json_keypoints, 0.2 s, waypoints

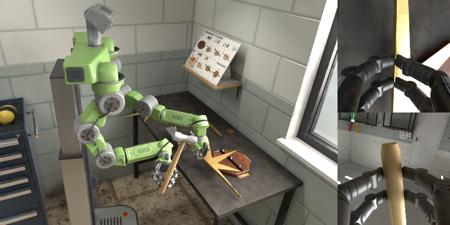R 298 -399 1020, -18 -98 0, 97 -17 -20, 17, tips 18 -17 146, 18 16 146, -18 19 146, -18 -14 146. L 562 -98 905, 16 19 -97, 90 38 22, 0, tips 18 6 145, 18 -5 145, -18 -5 146, -18 6 146. Base. Camera 89 -1290 1864, 20 85 -48, 98 -20 5
{"right": {"points": [319.5, -281.2, 1020.3, 280.4, -396.1, 1023.6, 316.0, -402.5, 1016.3], "thumb": [18.2, -16.8, 146.1], "index": [18.4, 16.1, 145.8], "middle": [-18.4, 19.0, 145.7], "ring": [-18.4, -13.9, 145.7]}, "left": {"points": [543.6, -120.6, 1020.9, 571.4, -94.1, 906.8, 553.4, -101.6, 902.4], "thumb": [18.4, 5.6, 145.2], "index": [18.4, -4.9, 145.5], "middle": [-18.4, -4.9, 145.6], "ring": [-18.4, 5.8, 145.6]}, "base": [0.0, 0.0, 0.000]}

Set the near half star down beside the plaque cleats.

{"right": {"points": [318.8, -280.5, 1021.8, 287.0, -396.7, 1023.8, 308.0, -400.5, 1019.8], "thumb": [18.8, 18.2, 125.6], "index": [17.4, -26.9, 119.6], "middle": [-19.4, -30.9, 105.9], "ring": [-19.4, 26.2, 118.7]}, "left": {"points": [540.0, -116.8, 1009.3, 568.9, -90.7, 895.4, 550.9, -98.3, 890.8], "thumb": [18.4, -27.2, 119.4], "index": [18.4, 35.3, 116.9], "middle": [-18.4, 37.2, 111.0], "ring": [-18.4, -38.2, 105.7]}, "base": [0.0, 0.1, 0.000]}
